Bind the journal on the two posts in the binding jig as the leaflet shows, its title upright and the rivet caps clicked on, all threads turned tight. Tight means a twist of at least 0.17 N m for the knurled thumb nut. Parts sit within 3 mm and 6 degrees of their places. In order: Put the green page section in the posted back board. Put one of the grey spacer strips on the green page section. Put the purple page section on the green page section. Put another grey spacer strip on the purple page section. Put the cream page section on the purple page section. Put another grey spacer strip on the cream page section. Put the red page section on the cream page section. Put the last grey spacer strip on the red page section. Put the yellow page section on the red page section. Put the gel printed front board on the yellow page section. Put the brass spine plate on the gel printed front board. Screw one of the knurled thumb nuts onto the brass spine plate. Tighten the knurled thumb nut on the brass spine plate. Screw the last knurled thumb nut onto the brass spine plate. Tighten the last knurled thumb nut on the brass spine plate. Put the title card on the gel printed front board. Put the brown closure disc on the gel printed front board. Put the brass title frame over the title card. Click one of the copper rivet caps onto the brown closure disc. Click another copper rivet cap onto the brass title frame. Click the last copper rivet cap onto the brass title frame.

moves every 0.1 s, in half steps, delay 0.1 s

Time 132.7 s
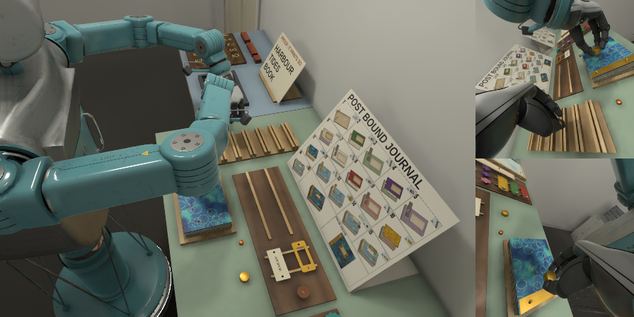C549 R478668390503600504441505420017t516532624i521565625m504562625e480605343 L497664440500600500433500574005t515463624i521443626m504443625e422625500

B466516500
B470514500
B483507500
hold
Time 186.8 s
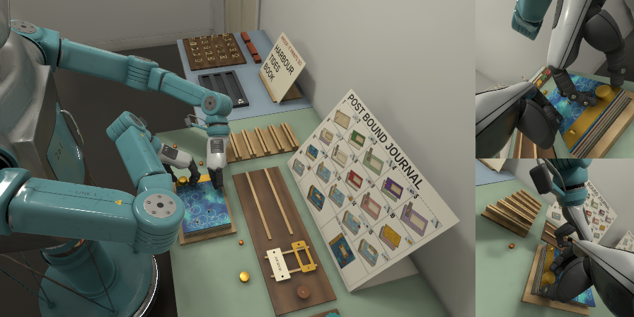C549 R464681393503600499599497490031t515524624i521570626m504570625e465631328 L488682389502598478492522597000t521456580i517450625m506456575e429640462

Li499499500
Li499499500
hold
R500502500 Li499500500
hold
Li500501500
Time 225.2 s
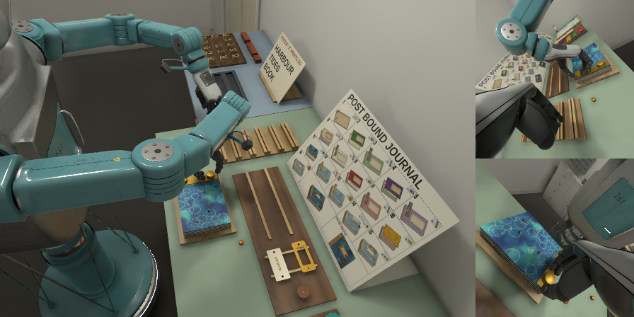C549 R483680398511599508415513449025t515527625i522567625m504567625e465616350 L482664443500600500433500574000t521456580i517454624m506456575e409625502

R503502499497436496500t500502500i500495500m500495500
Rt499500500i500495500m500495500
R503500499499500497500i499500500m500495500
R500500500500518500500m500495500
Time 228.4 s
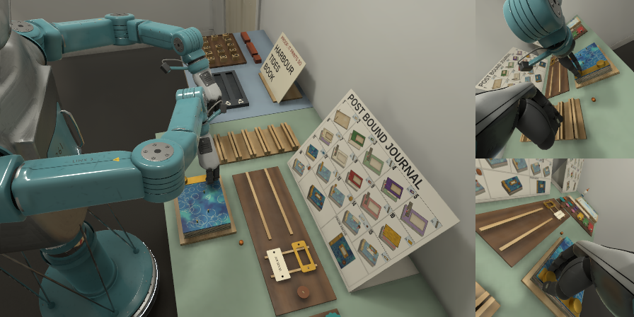C549 R483681397497599513525514404018t516529624i521563626m504560625e466615347 L482664443500600500433500574000t521456580i517454624m506456575e409625502

Rt499501500i501499500m500501500
Rt499499500i501500500
Rt499498500i500501500m500502500
Rt500498499i500502499m500503500
Rt500497499i500503499m500503500
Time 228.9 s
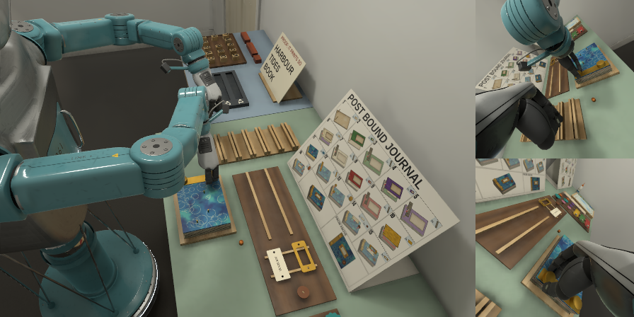C549 R483680397497599514525514404022t515527625i522565626m504563625e466614347 L482664443500600500433500574000t521456580i517454624m506456575e409625502

Rt500496500i500505499m500507500
Rt500497500
hold
hold
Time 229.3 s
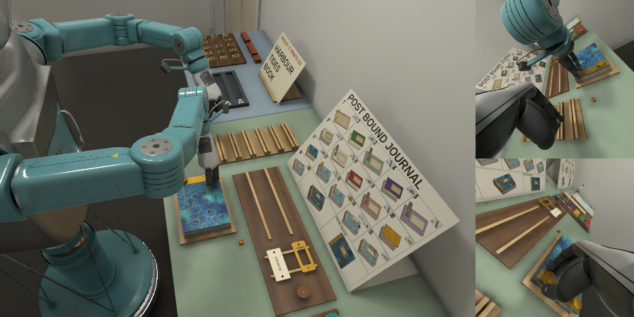C549 R483680398496599514525514404031t515524624i522570625m504570625e466614347 L482664443500600500433500574000t521456580i517454624m506456575e409625502

hold
hold
R500500500500452500500
R502498501500402500500
R502498501500380500500e512466448
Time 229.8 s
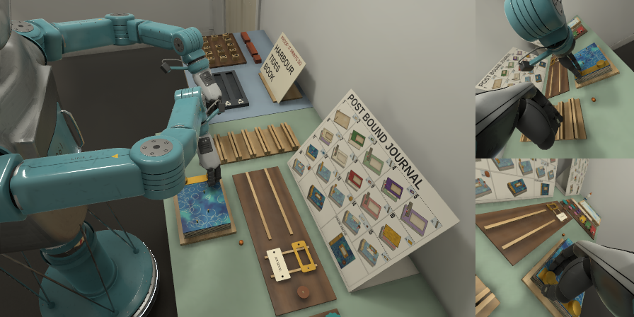C549 R483680398492599512555514418031t515524624i522570625m504570625e467612343 L482664443500600500433500574000t521456580i517454624m506456575e409625502

R502500501500380500500
R501500503500380500500e508470433
R501500503500380500500
R501498503500380500500e501478425
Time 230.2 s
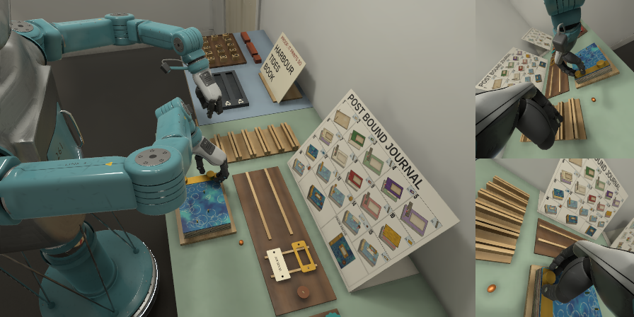C549 R483680398486599501599514490031t515524624i522570625m504570625e469606330 L482664443500600500433500574000t521456580i517454624m506456575e409625502

R499498502502380501500
R499500502502384501500e494484437
R500500500502388501500
R501500503502400501500e494476471
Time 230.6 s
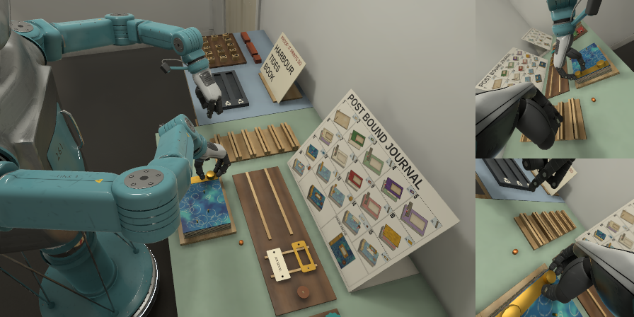C549 R483680397491599489566514574031t515524624i522570625m504570625e468602317 L482664443500600500433500574000t521456580i517454624m506456575e409625502

R501498503502414501500
R501498503500422500500
R500500500500422500500
R500500500500422500500
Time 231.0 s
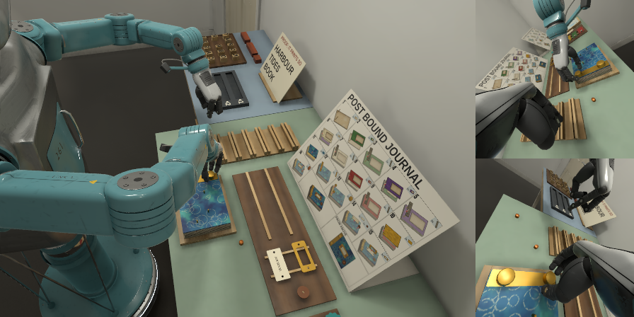C549 R483680398497599486521514597031t515524624i522570625m504570625e468601316 L482664443500600500433500574000t521456580i517454624m506456575e409625502

R500500500500422500500e501568498
R498502499500414500500
R499502497500400500500
R497500501500388500500
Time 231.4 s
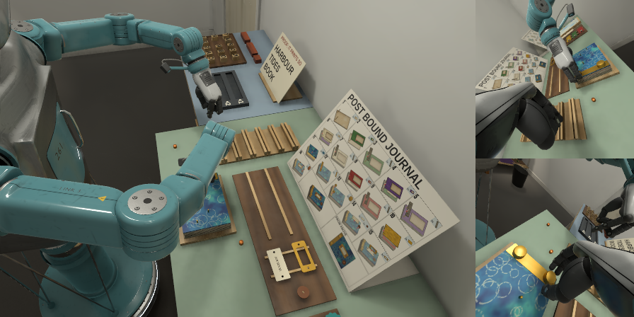C549 R483680397506599487460514591031t515524624i522570625m504570625e468613318 L482664443500600500433500574000t521456580i517454624m506456575e409625502

R497500501500382500500
R498500499500380500500
R499500497499378497500e495500593
R499500497499378497500
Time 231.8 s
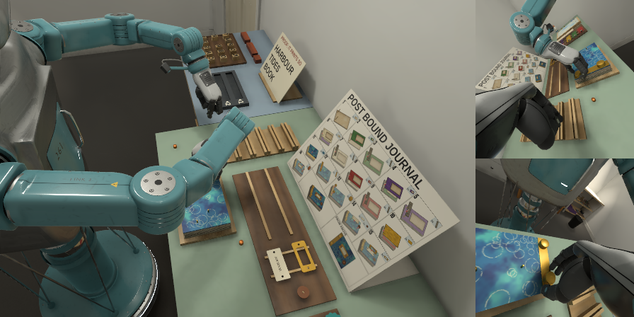C549 R483680398513599497405513529031t515524624i522570625m504570625e468617335 L482664443500600500433500574000t521456580i517454624m506456575e409625502

R501500498499378497500
R503502499496378498500t500505500i500496500m500495500e483488576
R504502497496378498500
R504502497496400500500m500495500
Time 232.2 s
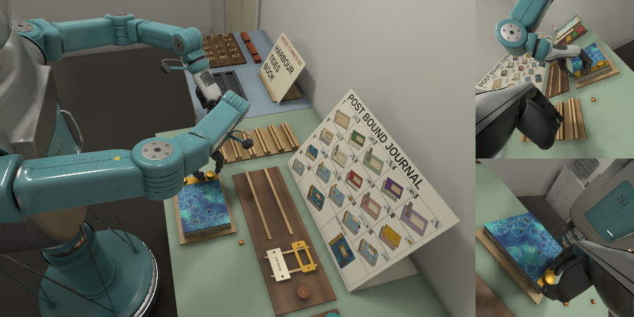C549 R483680398510599508417513445025t515527624i522567625m504566625e465616351 L482664443500600500433500574000t521456580i517454624m506456575e409625502

R503502499496448498500t500504500i500496500m500495500
Rt500499500m500495500
Ri500496500m500495500
R500500500500524500500i499501500m500495500
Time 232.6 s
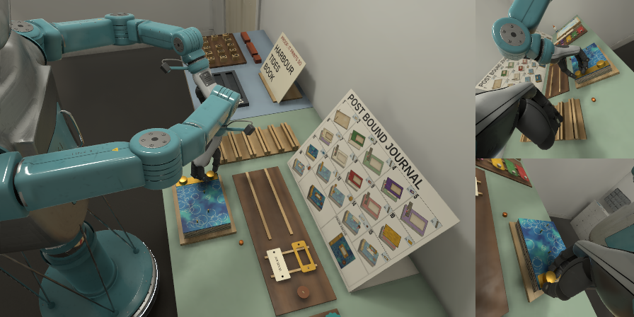C549 R483681398508599509432512428021t515527624i522564625m504561626e464615353 L482664443500600500433500574000t521456580i517454624m506456575e409625502

R502500501500570500500t501504499i499499499m500499499e504504482
R501502503500606500500t501509499i499497499m500499499
R502500501500620500500t501512497i500494498m500498498
R502500501500622500500t501510498e517506424
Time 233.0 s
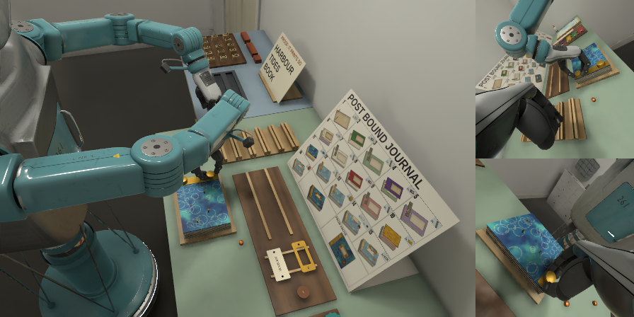C549 R483681398512599502402513483018t514529624i521564625m504561625e466617346 L482664443500600500433500574000t521456580i517454624m506456575e409625502

R502500501500622500500i500494499m500496499
R502500501502622501500
R502500501502622501500t503509498i499493499e505494398
R503500499502622501500
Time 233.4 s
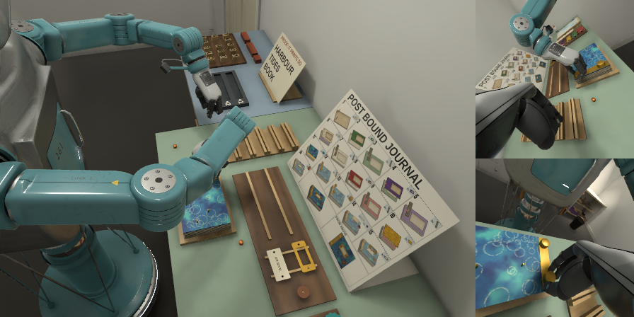C549 R483681398510599491425513564017t514530624i521564625m504560625e468617327 L482664443500600500433500574000t521456580i517454624m506456575e409625502

R503502499502620501500e497470419
R500500500502610501500e497440445
R500500500502592501500e498414477
R501500498502578501500e497416496
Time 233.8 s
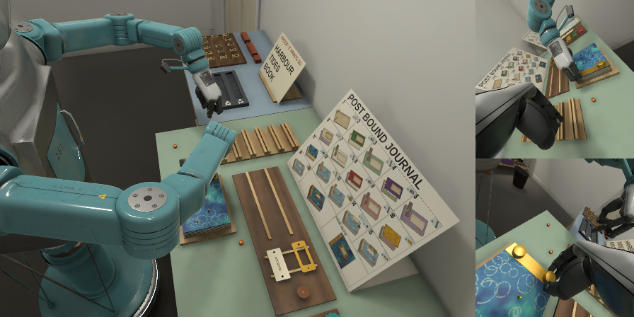C549 R483681398500599487499513599017t514530624i521563625m504560625e468606316 L482664443500600500433500574000t521456580i517454624m506456575e409625502

R501500498502572501500
R499502497500572500500e497458507
R499500497500572500500
R498502499500572500500
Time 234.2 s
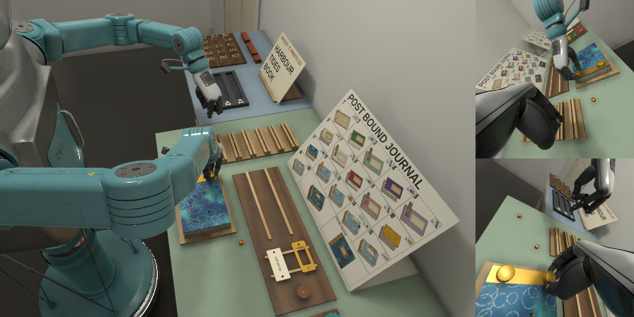C549 R483680398494599489548512587017t515530624i521564626m504560625e467596317 L482664443500600500433500574000t521456580i517454624m506456575e409625502

R500502500500580500500
R501502498500598500500
R501502498500612500500e506518547
R501502498498620499500
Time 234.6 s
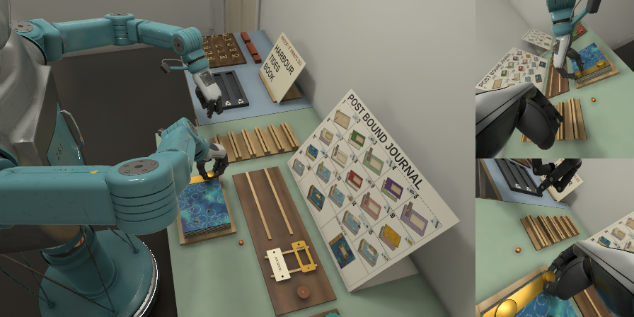C549 R483681398488599496593512534017t514530624i521563625m504560625e468598322 L482664443500600500433500574000t521456580i517454624m506456575e409625502

R499500497498622499500e503518572
R499500497498622499500
R498502499498622499500e495524580
R498502499500622500500
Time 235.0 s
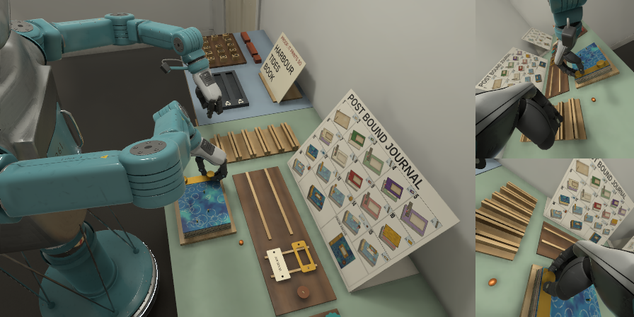C549 R483681397489599506591512460017t514529624i521563625m504560625e468603337 L481664443500600500433500574000t521456580i517454624m506456575e409625502

R498500499499622502500
R498500499499622502500e488534557
R497500501497600501500
R497500501497554501500
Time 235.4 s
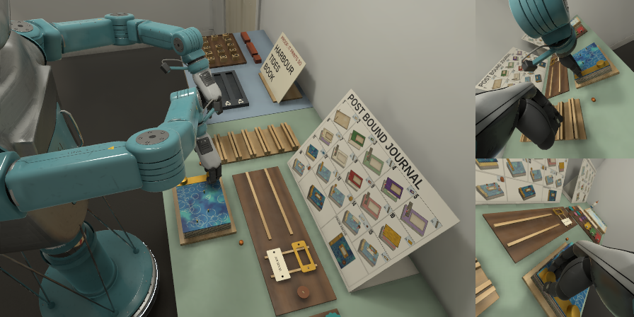C549 R483681398497599512532512406017t514529624i521563625m503560625e466609348 L481664443500600500433500574000t521456580i517454624m506456575e409625502

R500500500499518502500t502505499i500497499m500499499
R500500500t500501500i500499500m500499500
Rt500499500i500501500m500501500
Rt500498500i500501500m500501500
Rt500498500i500502500m500502500
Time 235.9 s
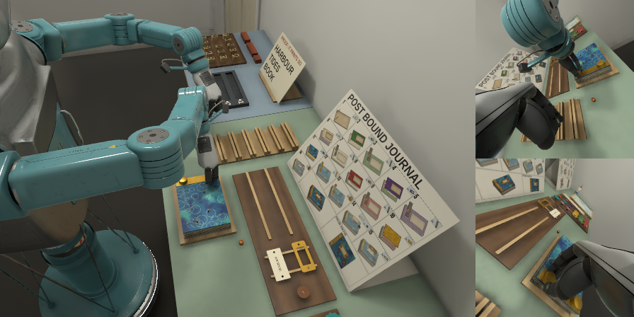C549 R483680398497599512524512404021t513527624i521565626m503561626e466610349 L482664443500600500433500574000t521456580i517454624m506456575e409625502

Rt500497500i500503500m500503500
Rt501495500i500505500m500509500
Rt501497500
Rt502499500m501505500
Rt501500500
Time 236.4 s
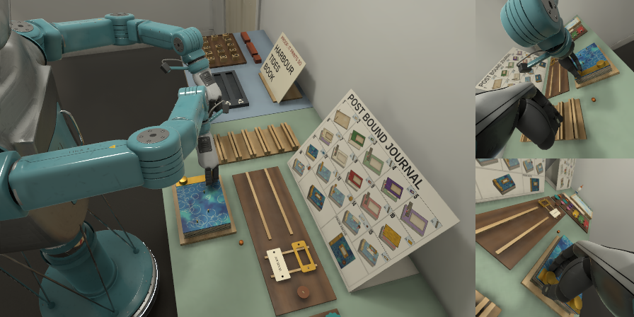C549 R483680398497599512524512404031t514523624i521569626m503569626e466610349 L482664443500600500433500574000t521456580i517454624m506456575e409625502

hold
hold
R503498499502452501500
R503498499504402502500e512468457
R503498499504380502500
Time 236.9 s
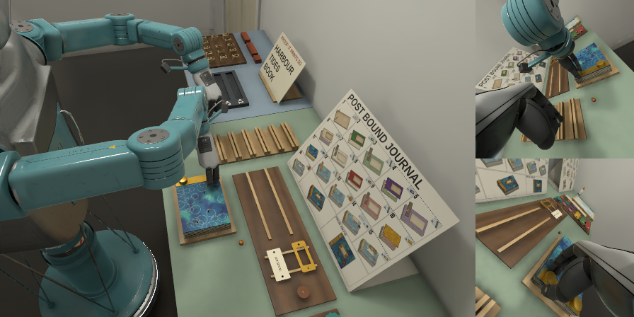C549 R483680398492599511555514418031t515524624i521570626m504570626e467607345 L482664443500600500433500574000t521456580i517454624m506456575e409625502

R502498501502380501500
R501498503500382500500e507472435
R501498503500380500500
R499500502500380500500e501478429
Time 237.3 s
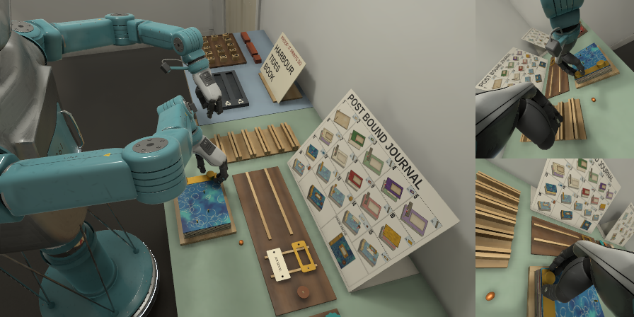C549 R483680398486599503597514479031t515524624i521570626m504570626e469601332 L482664443500600500433500574000t521456580i517454624m506456575e409625502

R499502502500382500500 L494500495
R501500503502382501500e495486437 L459504465495498493500
R499500502502386501500 L421508433488496488500
R500498500502402501500m500501500e494476475 L411508426486498487500
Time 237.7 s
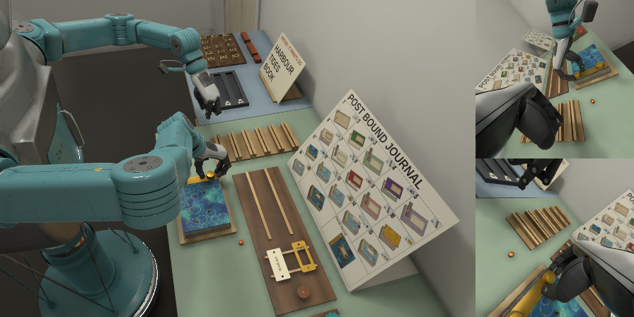C549 R483680398489599491579514560031t515524624i521571626m504569626e468598319 L476665438503600497432504573000t521456580i517454624m506456575e404627505

R500500500502418501500 L424506437487498489500
R504500502500426500500 L434506444488498492500
R502500501500428500500 L443506439490498493500
R499498502500428500500e503556484 L455506432493500492500
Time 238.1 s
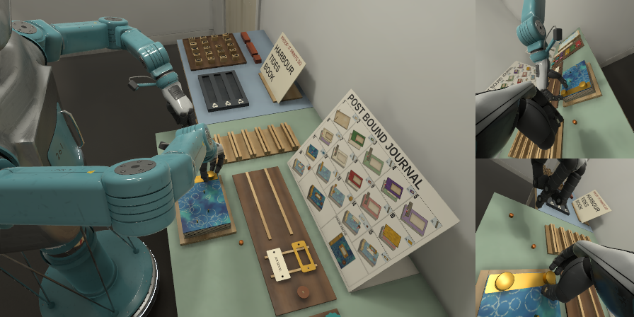C549 R483680398496599486530514594032t515524624i521570626m504570626e468597317 L461666424511599489431516571000t521456580i517454624m506456575e399633506

R499500502500426500500e502584486 L465508425493500492500
R498502499500420500500e501596498 L478508416492498494500
R499502497500404500500e500586524 L503510397
R499502497500390500500 L528514382496500498500
